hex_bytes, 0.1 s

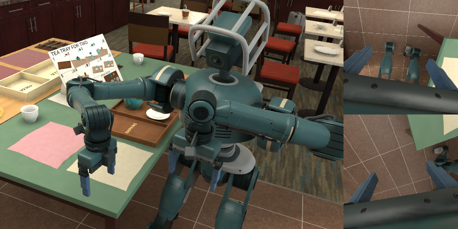R -156 631 704, 0 100 1, 47 -1 88, 98. L 99 550 652, 0 100 0, -87 0 50, 110. Base. Camera 810, 4 49 87, 100 -8 0

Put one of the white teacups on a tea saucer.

8BE85880680080581C1B78008008008008008000008047FF800
